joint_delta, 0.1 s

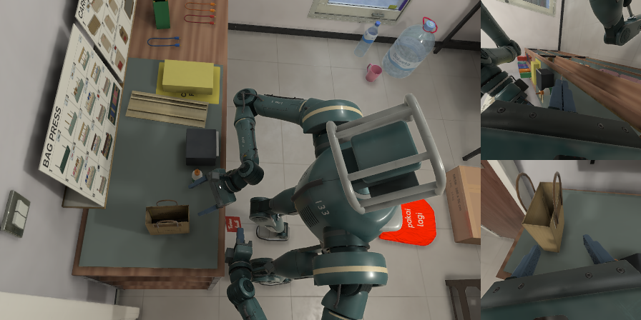R joints 55 30 -74 131 16 -89 61, 439 -27 152, 74 23 -63, 37 -92 10, 84. L joints 46 67 -71 130 113 -37 25, 299 71 128, -5 -88 -48, 13 47 -87, 0. Torso joints 386. Base. Camera 436 310 1259, -11 -40 -91, -99 0 12

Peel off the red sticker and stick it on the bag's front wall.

R458422433451335456591500 L439540541450640463340501 T501 B500500500
